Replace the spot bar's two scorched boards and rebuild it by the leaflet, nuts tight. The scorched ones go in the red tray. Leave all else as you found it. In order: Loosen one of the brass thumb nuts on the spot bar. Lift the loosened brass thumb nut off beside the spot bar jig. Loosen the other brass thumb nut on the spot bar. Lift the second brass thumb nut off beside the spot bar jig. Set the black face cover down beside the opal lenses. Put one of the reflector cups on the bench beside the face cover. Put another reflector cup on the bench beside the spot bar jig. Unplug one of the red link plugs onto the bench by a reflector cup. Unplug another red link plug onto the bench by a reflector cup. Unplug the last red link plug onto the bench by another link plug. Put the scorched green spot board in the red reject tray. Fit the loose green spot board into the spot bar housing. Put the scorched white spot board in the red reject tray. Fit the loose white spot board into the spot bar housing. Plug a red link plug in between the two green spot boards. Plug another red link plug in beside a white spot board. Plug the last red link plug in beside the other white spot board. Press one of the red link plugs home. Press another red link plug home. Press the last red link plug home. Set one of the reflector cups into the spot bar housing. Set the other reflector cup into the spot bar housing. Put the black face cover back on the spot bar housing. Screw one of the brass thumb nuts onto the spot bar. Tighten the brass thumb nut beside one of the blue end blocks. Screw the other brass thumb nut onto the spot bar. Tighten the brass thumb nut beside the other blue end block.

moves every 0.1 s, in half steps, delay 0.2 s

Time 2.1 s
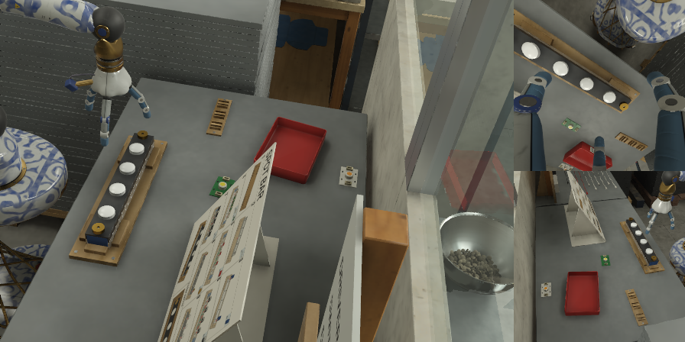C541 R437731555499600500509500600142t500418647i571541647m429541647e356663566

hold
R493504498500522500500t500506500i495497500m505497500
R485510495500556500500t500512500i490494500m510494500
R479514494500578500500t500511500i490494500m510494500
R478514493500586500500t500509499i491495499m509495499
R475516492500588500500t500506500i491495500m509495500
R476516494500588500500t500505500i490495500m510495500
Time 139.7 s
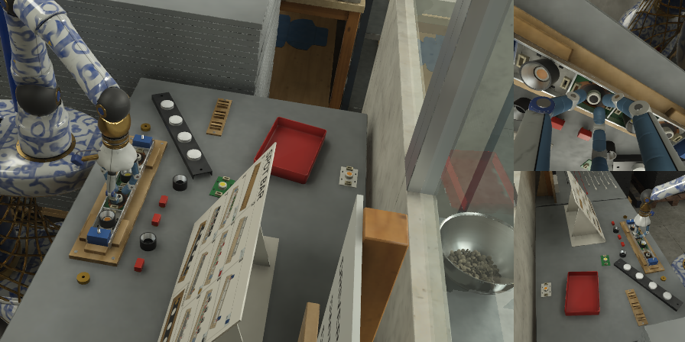C541 R442766532500600500515500599022t500470647i512507647m488507647e386666578

R500508500
R500508500
R500508500t500498500
R500500500
Rm499501500
Rt500498500
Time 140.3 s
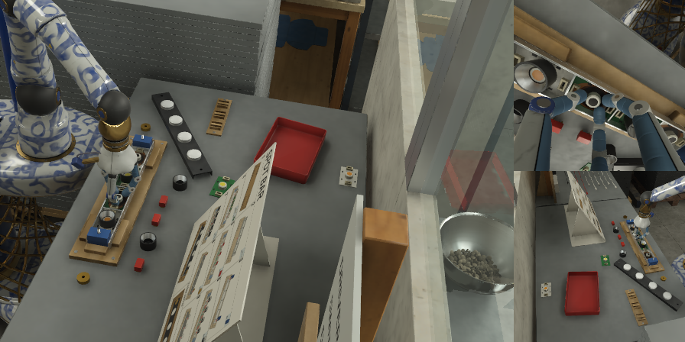C541 R442768532500600500515500599021t500470646i511506647m489506647e386667577

hold
Rt500498501i501501500
hold
Rt500504500i496498500m504498500
hold
Rt500505500m504497500
Rt500499500m504497500
R500500500t500501500i498498499m502498499
Rt500505498i493496496m506496496
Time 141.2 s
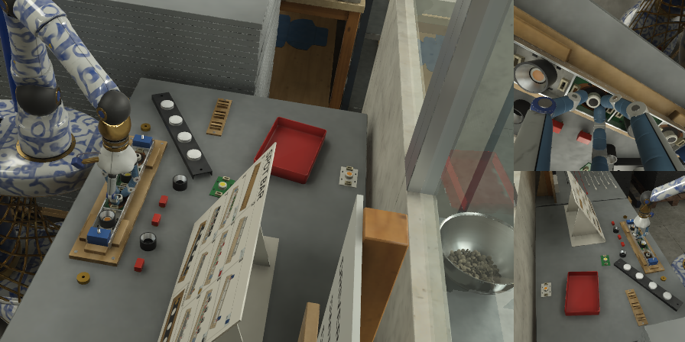C541 R442768532500600500515500599017t500472646i509506647m491506647e386667577

Rt500510497i490494494m509495494
Rt500509497
Rm507495495
hold
Ri492494495
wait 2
R500496500
R500494500
R500490500
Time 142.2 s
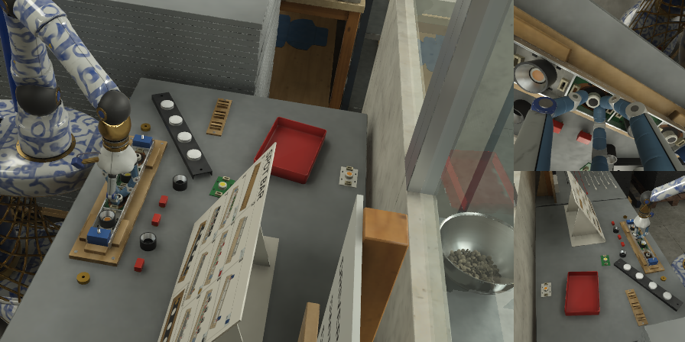C541 R442768532500600500515500599014t500473646i507505646m493505646e386667577

R500486500
R500476500
R501466502
R508464503i493493495
R518466508
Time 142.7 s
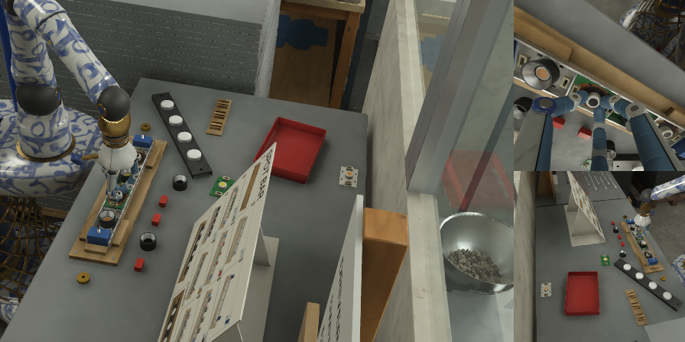C541 R442765532500600500515500599014t500473646i507505646m493505646e386666579

R536472517500502497500
R552480527
R570488535499504496500
R582494540498504494500
R588498543499504493500
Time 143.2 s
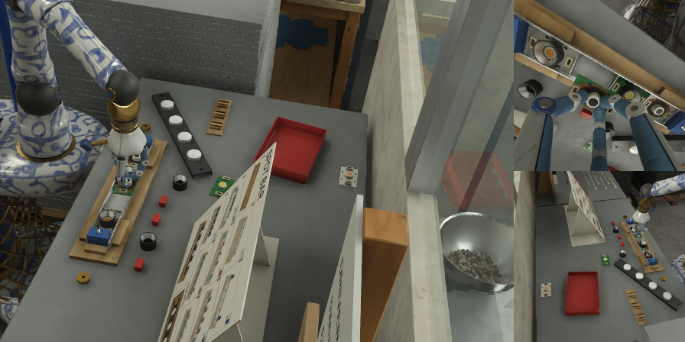C541 R449757535501600500516500599014t500473646i507505646m493504646e387666581

R592500545499504493500
R592502545499504493500
R593502547499504493500
R592502545499504493500
R592502545499504493500
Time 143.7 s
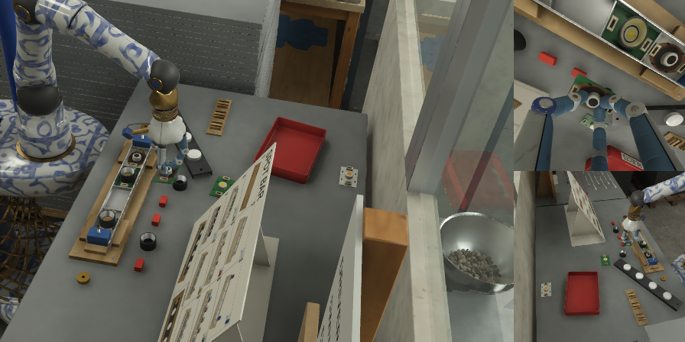C541 R473756547506600498520501598014t500473646i507505646m493504646e395669574

R590502546499504493500
R590500546499504493500i494492495m506495496e562530483
R590502544499506493500
R590502544499506493500
R592502545499504493500
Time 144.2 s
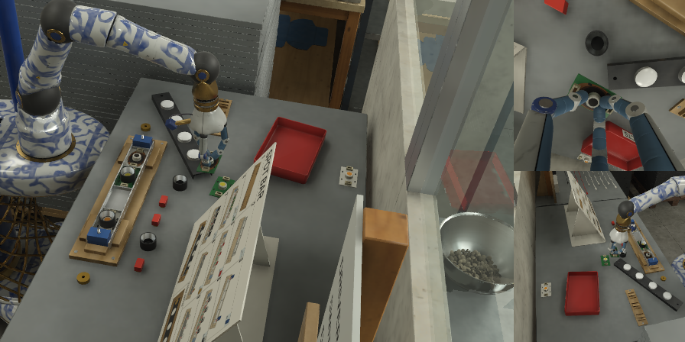C541 R497757560510599496524501597014t500473646i507504646m493504646e412676568

R592500545498504491500
R592500545498504491500
R589502545499504493500
R586504542499504493500
R578504536499504493500
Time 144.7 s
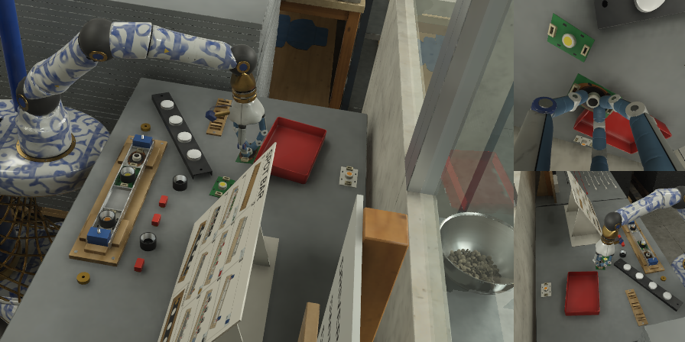C541 R522757572516599495528501596014t500473646i507504646m493504646e432687571

R563504530499502493500
R548508522
R530514514499500496500
R517518507
R507512502
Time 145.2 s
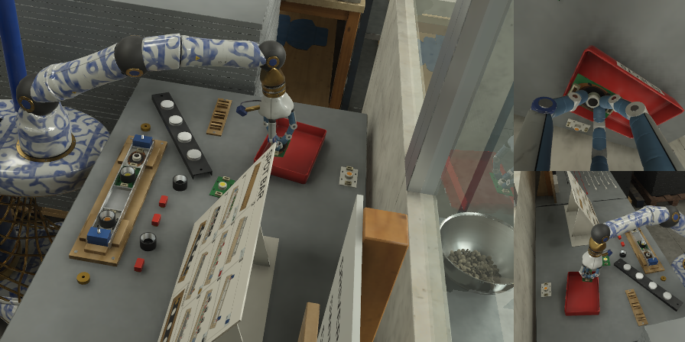C541 R540759581519598494531500595014t500473646i507504646m493504646e448702580

hold
Rt500509497i495493496m505495497
hold
R499500498
R502512496499496498500
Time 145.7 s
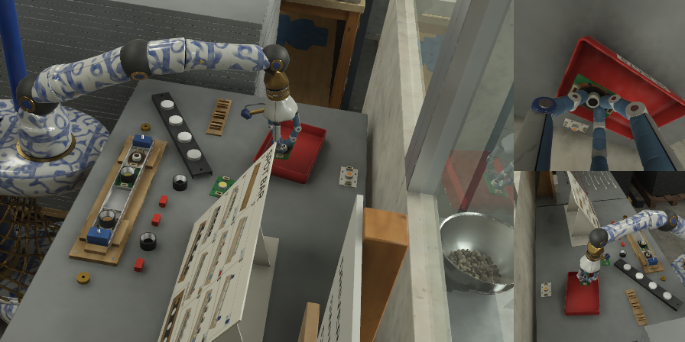C541 R544762583521598494531500595014t500473646i508504646m493504646e450704581

R502524493499492498500
R502534493500492500500
R500538497
R500534500
R500522500
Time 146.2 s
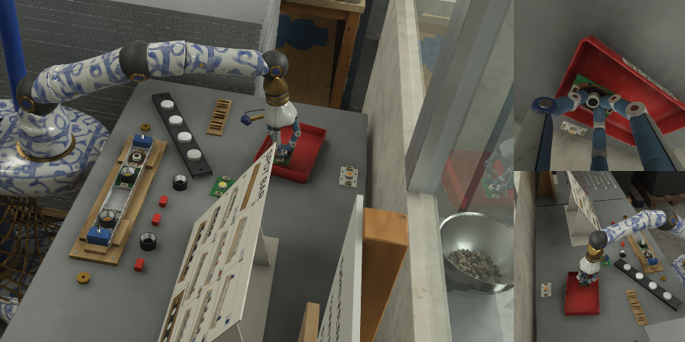C541 R544765582521597494527500596014t500473646i508504646m492504646e449704579

R500510500
hold
hold
R500502500t500507497i496495497m504497497
Rt500502499i499498499m501499499
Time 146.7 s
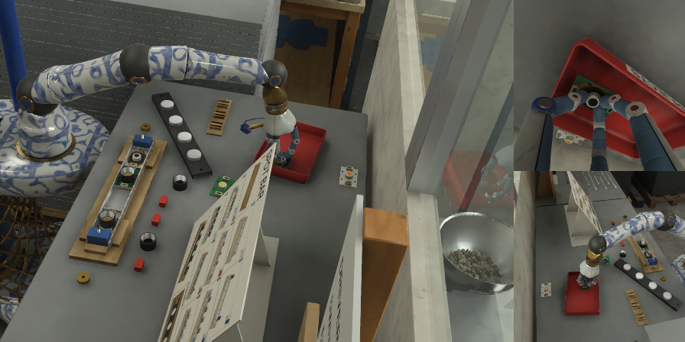C541 R544772582521598494526500596014t500473646i508504646m492504646e450705578

Rt500499500i501500500m499500500
Rt500499500i501501500m499500500
Rt500498500i502501500m498501500
R500494500t500498500i502501500m498501500
R500480500t500495500i506503500m494503500
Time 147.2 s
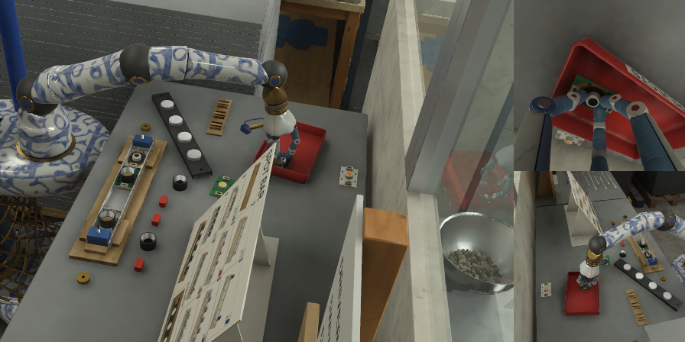C541 R544772582521598494526500596017t500471647i509505646m491505646e450705578

R497466500t500497500i511506500m489506500
R490460495t500499500i511506500m489506500
R482460489501500502500t500503500
R468468478501500504500t500504500e477478480
R452478465502502509500t500505500e468472469
